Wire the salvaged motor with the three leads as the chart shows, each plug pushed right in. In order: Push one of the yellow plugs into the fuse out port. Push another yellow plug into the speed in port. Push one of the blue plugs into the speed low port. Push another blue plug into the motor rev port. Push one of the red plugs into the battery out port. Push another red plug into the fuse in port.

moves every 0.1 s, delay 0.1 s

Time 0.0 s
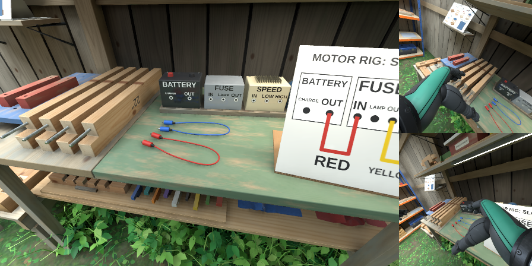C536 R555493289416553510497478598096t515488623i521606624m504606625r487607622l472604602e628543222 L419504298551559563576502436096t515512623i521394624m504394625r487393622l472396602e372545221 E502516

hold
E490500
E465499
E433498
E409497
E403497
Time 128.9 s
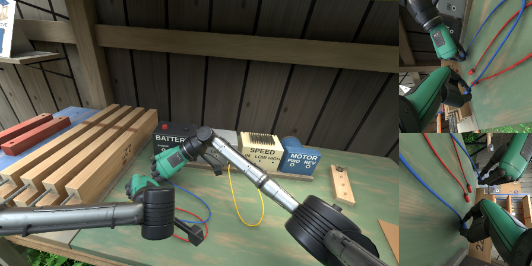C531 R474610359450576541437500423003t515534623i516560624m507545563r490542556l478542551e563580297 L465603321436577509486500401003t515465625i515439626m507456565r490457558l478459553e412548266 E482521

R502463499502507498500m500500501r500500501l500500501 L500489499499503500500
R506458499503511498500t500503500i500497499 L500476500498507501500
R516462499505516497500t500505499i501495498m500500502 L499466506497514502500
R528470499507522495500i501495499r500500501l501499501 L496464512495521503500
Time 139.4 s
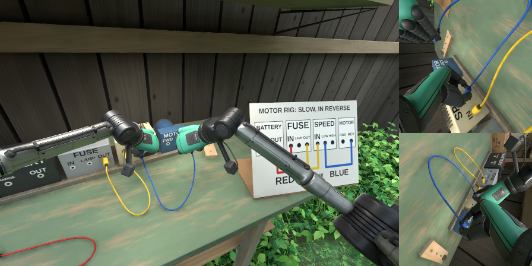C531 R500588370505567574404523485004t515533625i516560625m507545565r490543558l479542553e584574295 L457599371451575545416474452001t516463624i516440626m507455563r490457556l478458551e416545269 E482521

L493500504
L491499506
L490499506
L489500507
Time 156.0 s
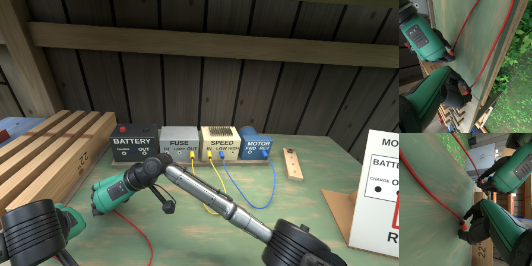C531 R442613332454577545430500429016t515525624i515569625m506543574r490540566l479539560e550590290 L428605296431572489479466408004t515467624i516440625m507456565r490458557l479459552e387566231 E482521

R500499500
R500499500
hold
hold
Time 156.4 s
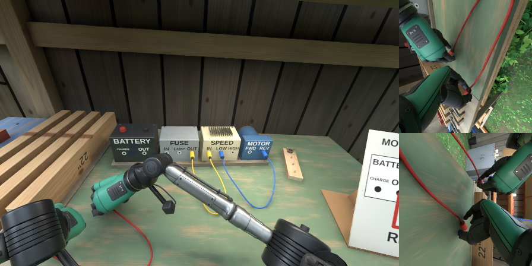C531 R442613332454577545430500429016t515525624i515569625m506543574r490540566l479539560e551590290 L428605296431572489479466408004t515467624i516440625m507456565r490458557l479459552e387566231 E482521

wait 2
Rt500503500i500498500
Rt500504500i500496500
Rt500504500i500496500
Rt500504500i500496500
Rt500504500i500496500
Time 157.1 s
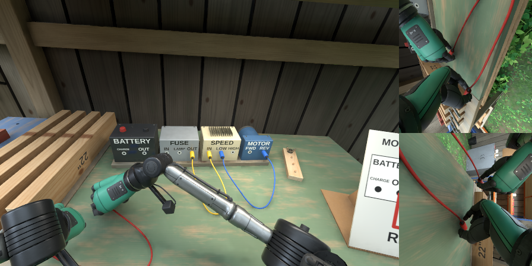C531 R442613332454577545430500429011t515528624i515566625m506543574r490540566l479539560e550590290 L428605296431572489479466408004t515467624i516440625m507456565r490458557l479459552e387566231 E482521

Rt500504500i500496500
Rt500504500i500495500
Rt500504500i500495500
R500500500t500502500i500497500
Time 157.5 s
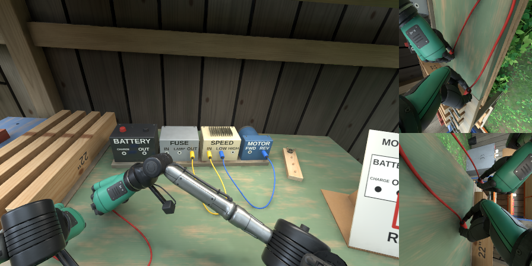C531 R442613332454577545430500429004t515533624i515561626m506543574r490540566l479539560e550590290 L428605296431572489479466408004t515467624i516440625m507456565r490458557l479459552e387566231 E482521

R500501500t501504499i501496499l500500499
Rt501508497i501491497m500500497r500500497l500500498
R500502500t501512496i502487495l501500497
Rt501513496i502486495m500500497r500500497
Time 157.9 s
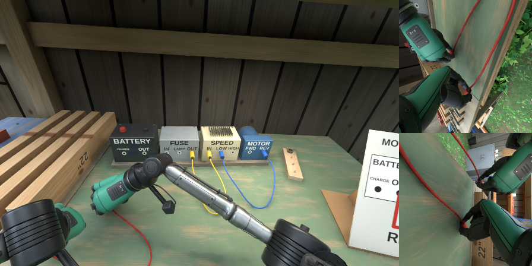C531 R442613332454577545430500429003t515534624i515560626m506543574r490540565l479539559e550590290 L428605296431572489479466408004t515467624i516440625m507456565r490458557l479459552e387566231 E482521

Rm500500497r500500497l501501497
Rt501514496i502486495m500500497r500500497
Rm500500497r500500497l500500498
Rm500500497r500501497l500500498
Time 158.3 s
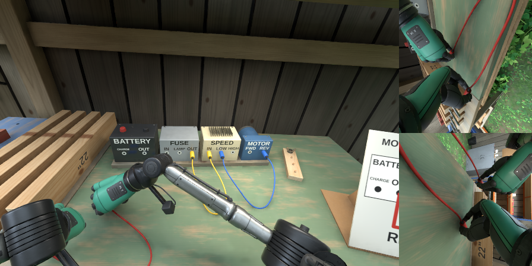C531 R442613332454577545430499429002t515534624i516560625m507544569r490540561l479540555e550590290 L428605296431572489479466408004t515467624i516440625m507456565r490458557l479459552e387566231 E482521

hold
Rm500500497r500501497l500501498
R501499500
R501490500t502513496m500500497r500501498
R501480501m500501498l500501499
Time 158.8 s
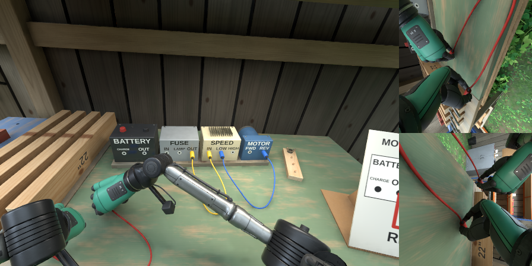C531 R442613332454577545430500429002t515534624i516560625m507544565r490541557l479540552e550590290 L428605296431572489479466408004t515467624i516440625m507456565r490458557l479459552e387566231 E482521

R503472503501502500500t501509497i501490497m500501498r500501499
R507470506500505500500t501505498i501494498 L501498501500501500500t501494498i500505499m500500501r500500501
R513467510500508500500m500500501r499501500 L503491509502506499500
R518466516500511500500r499500501l500500501 L506483519503512497500
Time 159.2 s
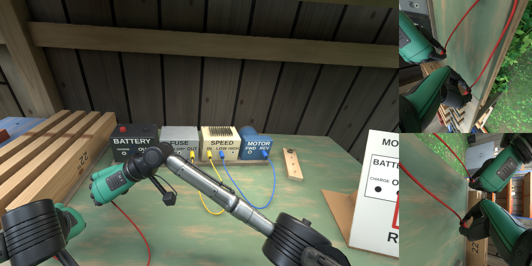C531 R444602334456577547427500432004t515533624i516560625m507545563r490542556l478541551e552586294 L428604297431572490478466409003t515466624i515439625m507456565r490458558l479459552e387566231 E482521

R525469520501515500500 L508478528505518496500
R530475524501518500500 L510479535506523495500i501507498
R533482527500519500500 L511484539507526494500t500493498i501509497m500500499r499500499
R535487529500520500500 L512489541507527493500t501492498i502510497m500499498r499499498l500500499
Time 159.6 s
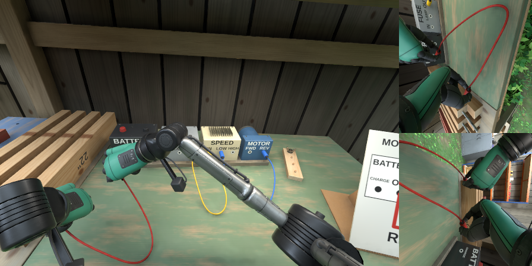C531 R455590343467576556414500450004t515533624i516560625m507545564r489542557l478541552e559584295 L432596310436575513452474416003t516466624i515439625m507456565r490458558l479459553e385563231 E482521

R536492529501520500500 L511493541507528493500t501490497i502511497
R535493528501520500500 L511495541508528494500t501488496i502512496
R532495526501519500500t500507498i501493498m500500501 L510496541508527494500t501487496i502513496m500500499l500500499
R528495523501516500500 L511497542508528493500
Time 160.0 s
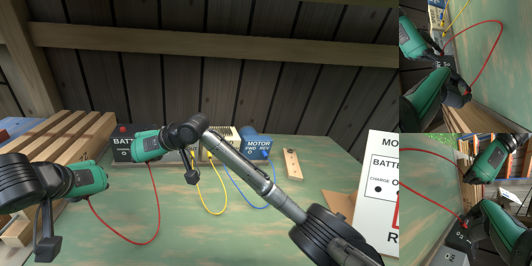C531 R471586355484576563403500476004t515533624i516560625m507545564r489542557l478541552e567583295 L437594328453577542422486439003t516466624i516440625m507455563r490457556l478459552e386562232 E482521

R522496517500512500500l501500500 L510497542507528493500
R516497512500509499500i501494499 L509497542508527493500i502513495
R508499506t501506499r500500501 L509497539507525494500
Ri501493498 L508497534507522494500
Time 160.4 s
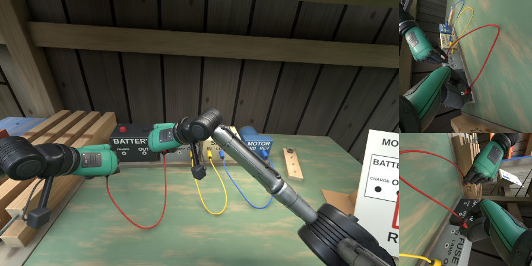C531 R480585362495576565400500492003t515534624i516560626m507545565r489542557l478541552e570582295 L443592346480575563404498472003t516466624i516440625m507455563r490457556l478459551e390563239 E482521

L507497527506517495500e514503519
L505499518504512497500
L503498509502507499500t500490497i501511497r500500499
Lt500494498i500507498
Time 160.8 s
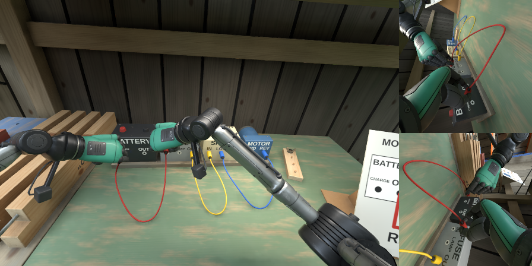C531 R480585362495576565400501492004t515533624i516560625m507545565r490542558l478541552e570582295 L446591356499572570400504494003t516466624i516440625m507455563r490457556l478459551e394564246 E482521

Lt500495499i501505499m500500501r500500501l501500501
Li501506498
Lm500501502
L500500500r500501501l500500501
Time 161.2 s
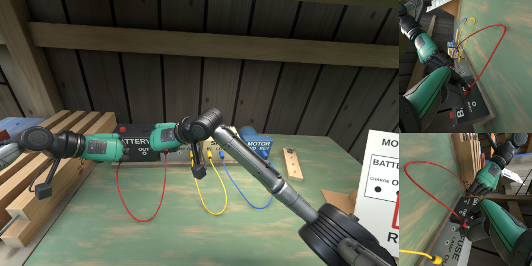C531 R480585362495576565400501492004t515533624i516560625m507545565r490542558l478541552e570582295 L446591356499572570400504495004t515466624i516440625m507455563r490457557l478459552e395564246 E482521

hold
hold
R500505501
R500514503499500501500
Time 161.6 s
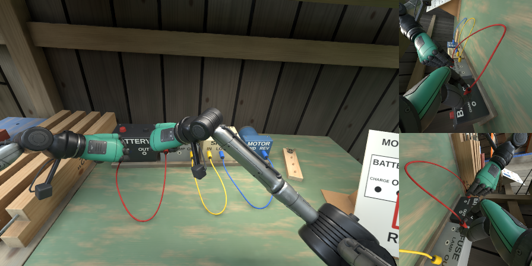C531 R480586362495576565400501492004t515533624i516560625m507545565r490542558l478541552e570583294 L446592356499572570400504495003t515466624i516440625m507456565r490458558l478459552e395564246 E482521

R500523505498499501500
R500527507497499500500
R499525507497499500500
R499519507
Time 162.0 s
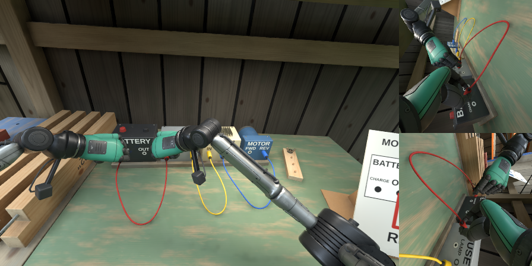C531 R480596365494578562400500491004t515533624i516560625m507545565r490542558l478541552e569585293 L446592356499572570400504495003t515466624i516440625m507456565r490458558l478459552e395564246 E482521

R499513508
R499508510
R499504508500500500500
hold
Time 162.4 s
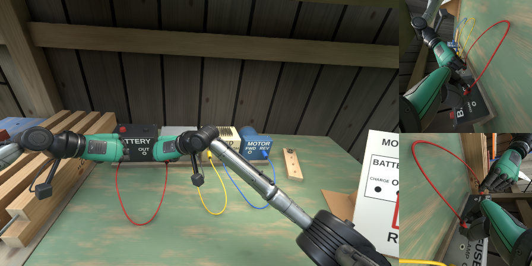C531 R479600368494578562400500491004t515533624i516560625m507545565r490542558l478541552e568585293 L446591356499572570400504495003t515466624i516440625m507456565r490458558l478459552e395564246 E482521

hold
hold
hold
R499498500t500508498i501493498
R498496500t500509497i501492497m500500499r500501499
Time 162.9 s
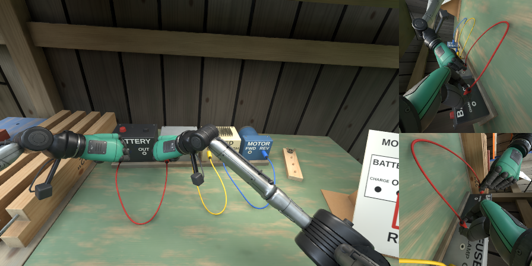C531 R479600368494578562400500491004t515533624i516560625m507545565r490542558l478541552e568585293 L446591356499572570400504495003t515466624i516440625m507456565r490458558l478459552e395564246 E482521

R498496501501501500500r500501498l500500499
R499498501m500500498
R499500502
R499500504
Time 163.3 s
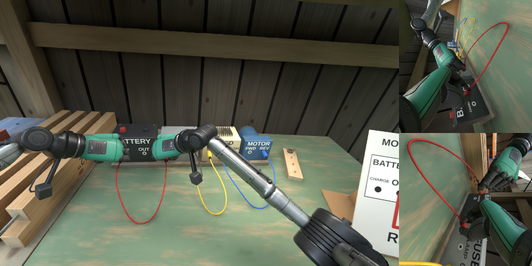C531 R479599369495578563400500492003t515534624i516560625m507545563r490543556l478541551e567585293 L446592356499572570400504495003t515466624i516440625m507456565r490458558l478459552e395564246 E482521

R499499505
R500499505
hold
Rt500511497i502489497
